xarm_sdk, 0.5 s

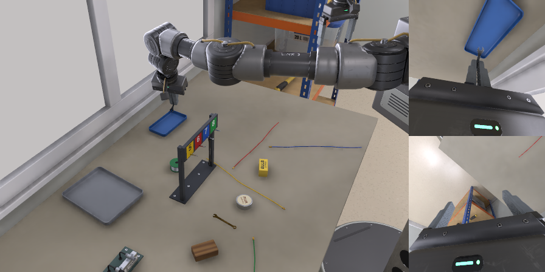R 451 73 273, 0 0 -100, 0 100 0, 110. L 572 627 86, 28 -22 -94, 65 76 2, 4. Base. Camera -557 994 837, 73 -31 -61, -39 -92 0
right.set_servo_cartesian([451.4, 72.5, 272.6, -179.9, 0.0, -180.0])
right.set_gripper_position(850)
left.set_servo_cartesian([571.9, 627.0, 86.2, 179.0, 20.7, 139.0])
left.set_gripper_position(33)
base.move(0.0, 0.0, 0.0)

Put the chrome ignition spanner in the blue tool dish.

right.set_servo_cartesian([451.2, 72.4, 272.6, -180.0, 0.0, -180.0])
left.set_servo_cartesian([560.6, 647.1, 71.4, 178.5, 0.0, 127.1])
left.set_gripper_position(0)
